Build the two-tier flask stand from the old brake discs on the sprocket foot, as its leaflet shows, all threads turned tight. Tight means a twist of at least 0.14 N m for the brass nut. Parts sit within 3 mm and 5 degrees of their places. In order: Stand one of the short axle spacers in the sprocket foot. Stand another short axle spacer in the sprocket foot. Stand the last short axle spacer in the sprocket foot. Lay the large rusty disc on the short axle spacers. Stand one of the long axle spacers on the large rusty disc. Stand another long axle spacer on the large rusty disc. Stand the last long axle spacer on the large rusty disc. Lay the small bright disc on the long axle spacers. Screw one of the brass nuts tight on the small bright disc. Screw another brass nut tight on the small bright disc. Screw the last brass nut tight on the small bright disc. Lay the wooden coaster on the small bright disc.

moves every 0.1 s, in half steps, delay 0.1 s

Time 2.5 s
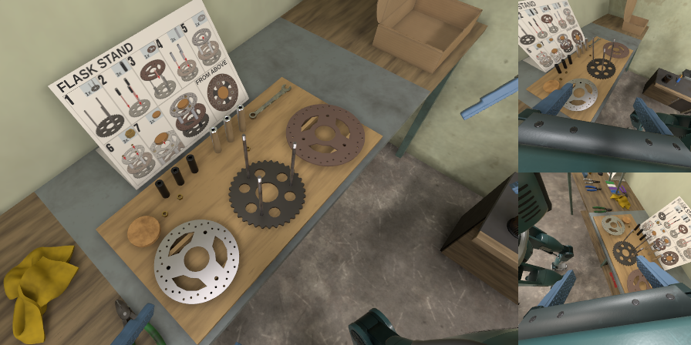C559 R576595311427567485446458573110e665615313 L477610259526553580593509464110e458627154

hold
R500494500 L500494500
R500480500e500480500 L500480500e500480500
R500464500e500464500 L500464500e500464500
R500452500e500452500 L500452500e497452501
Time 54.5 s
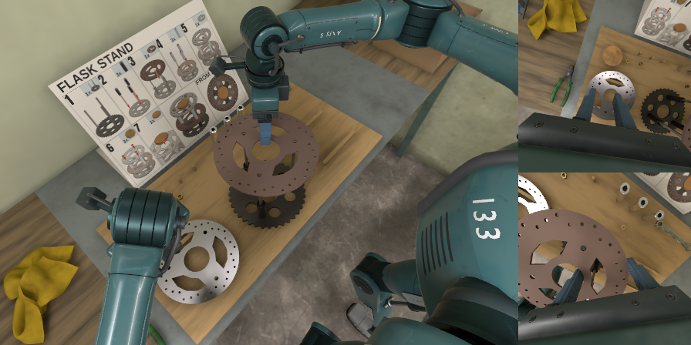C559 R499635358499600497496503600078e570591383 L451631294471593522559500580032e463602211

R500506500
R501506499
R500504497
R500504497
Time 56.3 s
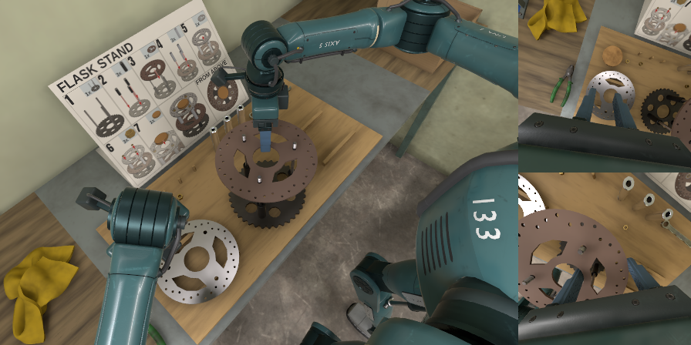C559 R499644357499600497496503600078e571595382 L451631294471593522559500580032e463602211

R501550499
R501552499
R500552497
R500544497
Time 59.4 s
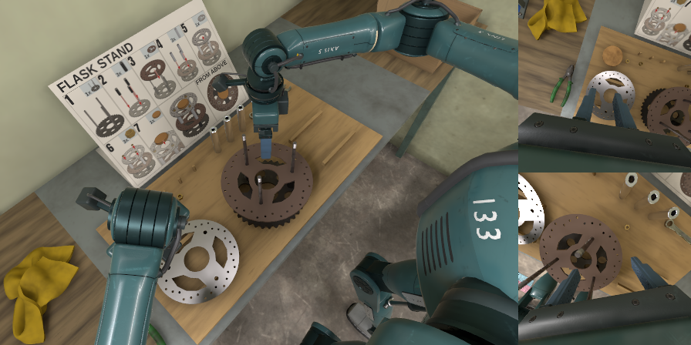C559 R499644357499600497496503600092e571595382 L451631294471593522559500580032e463602211

R499476501500500506460
R493452504501500513460
R480428510501500518460
R464422517500498524460
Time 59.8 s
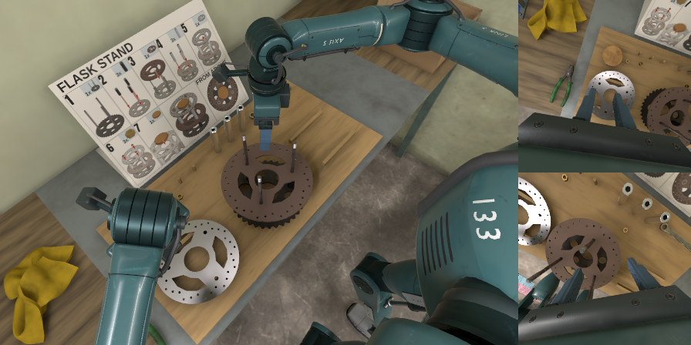C559 R498636358492600497496503600070e572592384 L451631294471593522559500580032e463602211

R442434531499498528462
R424458542499498528500
R416488547500500527500
R416514547502500526500
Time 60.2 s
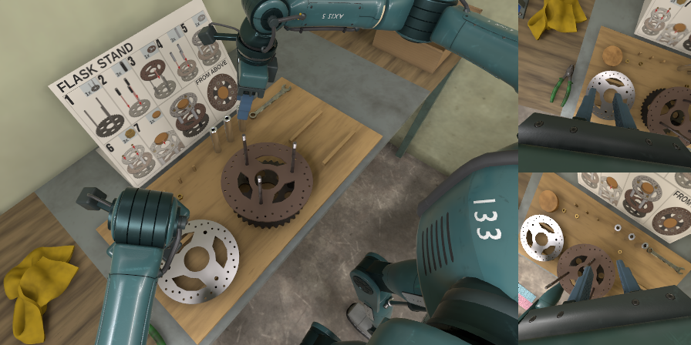C559 R483626366472596496495503600034e570588383 L451631294471593522559500580032e463602211

R427546539502498526500
R443570530502498526500
R461584519500500521500
R472584514499500517500
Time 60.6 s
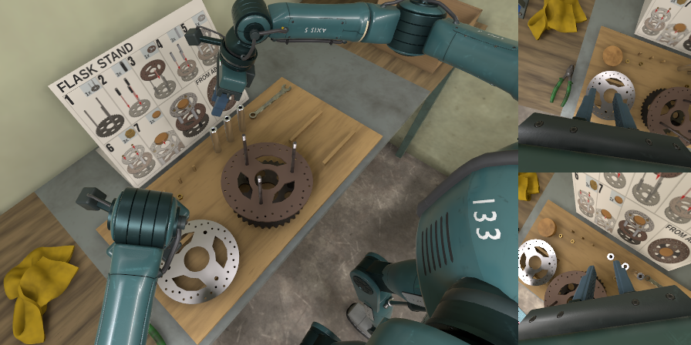C559 R471638372457590496493501600032e569596381 L451631294471593522559500580032e463602211

R481570509501500510500
R490550507
R494526503
R499510501
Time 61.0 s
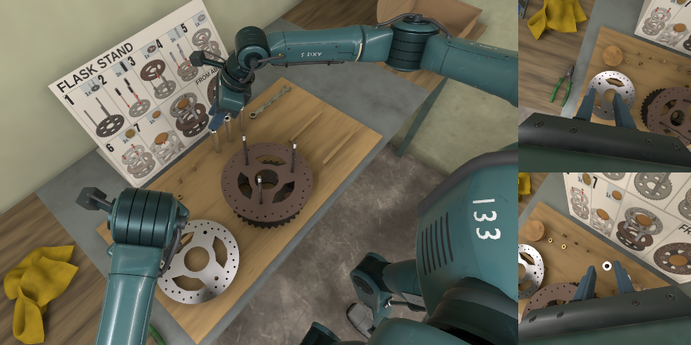C559 R468649374453588497493500600032e569602379 L451631294471593522559500580032e463602211

hold
hold
R497518500
R494536500
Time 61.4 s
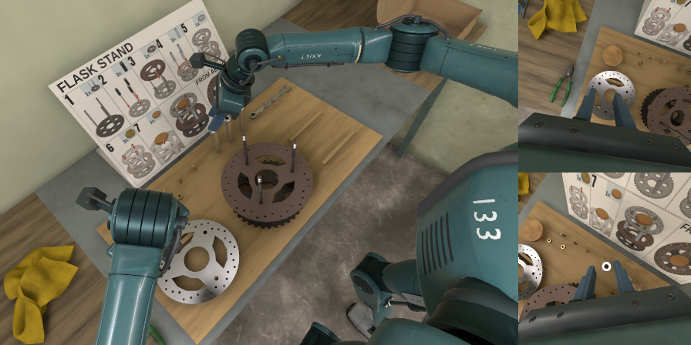C559 R468650374453588497494500600032e569602379 L451631294471593522559500580032e463602211

R493546498
R494542500
R496536501
R497528500
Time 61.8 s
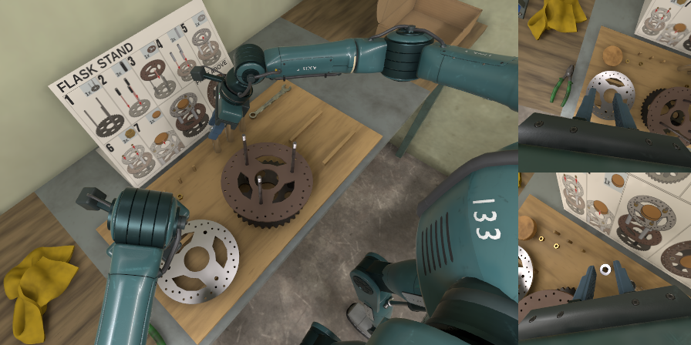C559 R467659374453588497493500600032e567606376 L451631294471593522559500580032e463602211

R497514500
hold
R500500500
hold
R500500500500500500468
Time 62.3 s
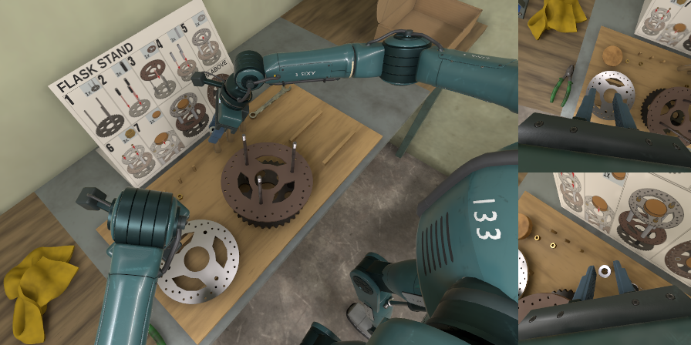C559 R466661374453588497493500600032e567607376 L451631294471593522559500580032e463602211

hold
hold
hold
R501496499
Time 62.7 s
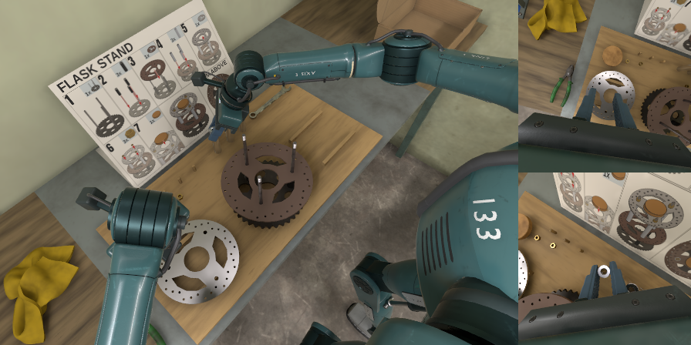C559 R466661374453588497493500600019e567607376 L451631294471593522559500580032e463602211

R501472499
R503442494499502501500
R516414482499508501500
R533406465499516499500
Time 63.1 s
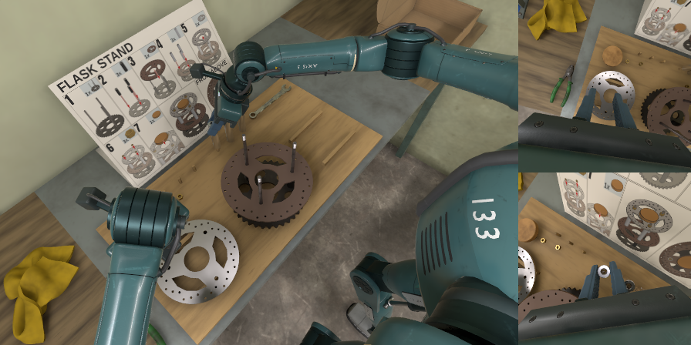C559 R468651372452588497496501600019e569603379 L451631294471593522559500580032e463602211

R540400461500522500500
R540400458500522500500
R539400459499522499500
R539400459497524500500
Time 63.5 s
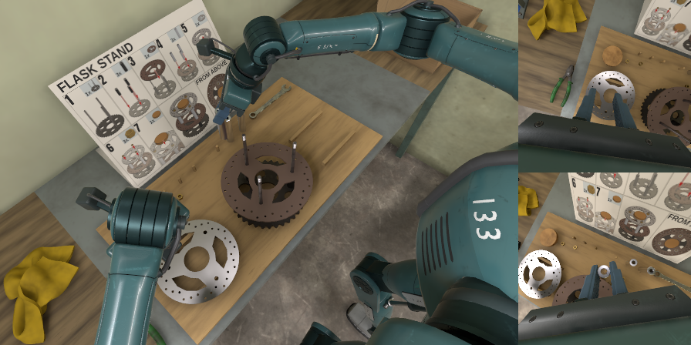C559 R476630364453588505511501599019e572595383 L451631294471593522559500580032e463602211

R542406457499524501500
R545416454500522500500
R542448457499514499500
R533478462499508499500
